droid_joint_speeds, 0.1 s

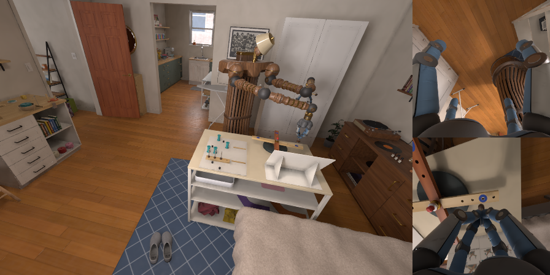R joints -1 90 -103 57 99 -80 61, 756 127 994, -1 0 -100, 100 -6 -1, 2, tips 0 -10 179, 11 0 179, 0 12 179, -11 0 179. L joints 6 87 85 126 -91 -95 30, 251 665 1079, 0 0 -100, 95 -31 0, 195, tips 0 110 179, 110 0 179, 0 -110 179, -110 0 179. Torso joints 359. Base. Camera 1700 -1247 1790, -78 34 -53, 37 93 6

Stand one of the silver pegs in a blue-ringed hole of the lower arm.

[-0.04, -0.06, 0.00, -0.05, -0.04, 0.03, -0.01, 1.00, 0.000, 0.000, 0.000, 0.000, 0.000, 0.000, 0.000, 0.000, 0.000, 0.000, 0.000, 0.000, 0.00, 0.00, 0.00, 0.00, 0.00, 0.00, 0.00, 0.00, 0.000, 0.000, 0.000, 0.000, 0.000, 0.000, 0.000, 0.000, 0.000, 0.000, 0.000, 0.000, 0.000, 0.000, 0.000, 0.00]
